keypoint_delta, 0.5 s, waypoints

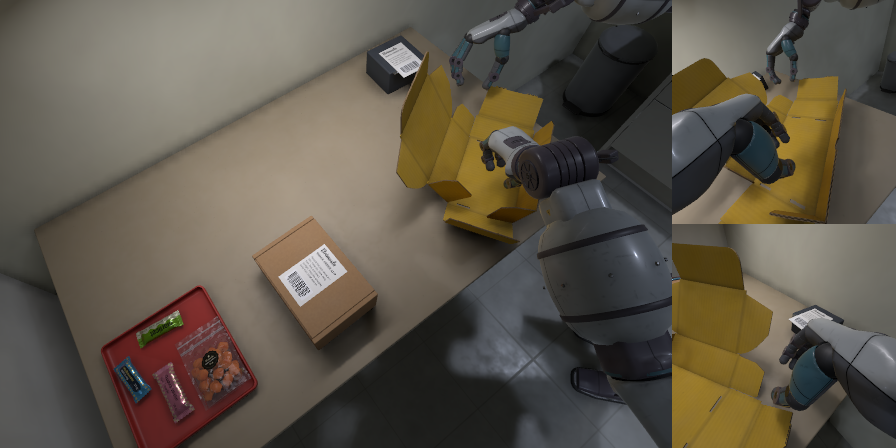R 325 699 764, -13 88 -46, -95 2 31, 45, tips 22 25 153, 30 90 154, 6 91 155. L 337 689 471, 16 98 10, 30 5 -95, 31, tips 21 -32 153, 30 -83 154, 5 -84 154. Base. Camera 776, -4 89 45, 100 4 0

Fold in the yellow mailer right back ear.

R501499500499500500499500500t500500500i500499500 L491573503500501506502501497t500500500i500500500m500501500 B500500500
